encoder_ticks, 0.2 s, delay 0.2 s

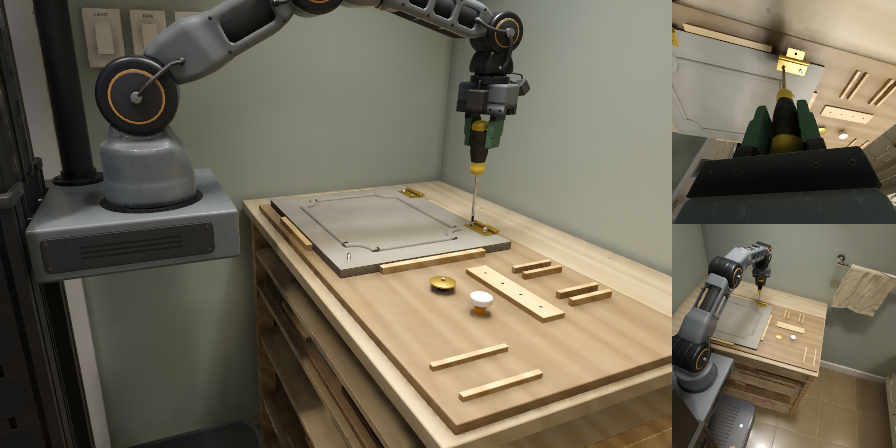R joints 7 52 56 0 73 -31, 653 -68 207, -1 0 -100, 42 -91 -1, 32. Torso joints 531. Base. Camera 50 -822 362, 36 87 -33, 93 -37 1
2123,2636,2682,2049,2881,1692,32,531,0,0,2048

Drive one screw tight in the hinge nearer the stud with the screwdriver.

2122,2633,2681,2048,2889,1881,1,531,0,0,2048
